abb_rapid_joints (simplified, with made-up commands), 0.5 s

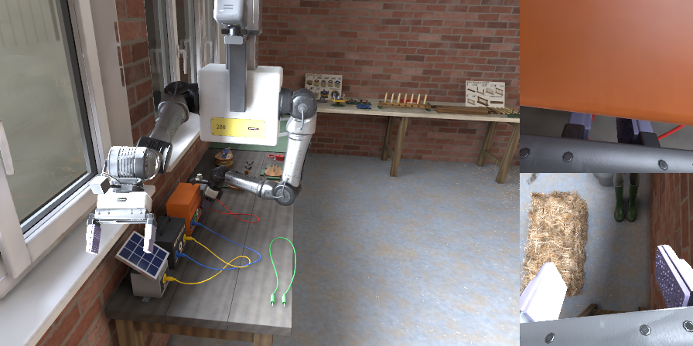R joints 71 -2 -18 44 13 -69 5, 825 -116 491, 70 12 -71, 18 -98 1, 94. L joints 0 -1 -109 95 -8 -74 20, -80 -177 70, 0 -40 -92, -100 -1 0, 26. Torso joints 521. Base. Camera 1369 198 919, -91 -8 -42, -10 99 3
T_ROB_R: MoveAbsJ [71.5,-2.4,-17.6,44.2,13.3,-69.3,4.8], v10, fine, tool0;
T_ROB_R: g_MoveTo 94.0;
T_ROB_L: MoveAbsJ [-0.3,-0.7,-109.2,95.4,-7.8,-74.1,20.3], v10, fine, tool0;
T_ROB_L: g_MoveTo 25.6;
Set_torso [520.9];
Set_base [0.0,0.0,0.0];

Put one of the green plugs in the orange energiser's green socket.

T_ROB_R: MoveAbsJ [71.5,-2.4,-17.6,44.2,13.2,-69.3,4.8], v10, fine, tool0;
T_ROB_L: MoveAbsJ [2.4,9.8,-103.7,110.1,-9.9,-80.7,27.1], v200, fine, tool0;
